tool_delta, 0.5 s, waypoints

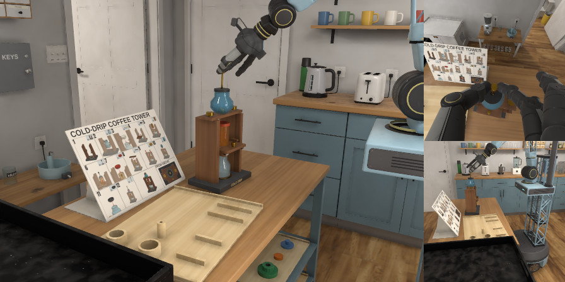R 46 123 1379, -64 69 34, 45 -2 89, 10, tips 0 -18 175, 30 95 176, 0 15 178, -30 94 176. Camera 1358, 0 28 96, 100 -1 0

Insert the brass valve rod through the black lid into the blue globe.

R490500509500500500490t500510496i500500500m500483493r500500500
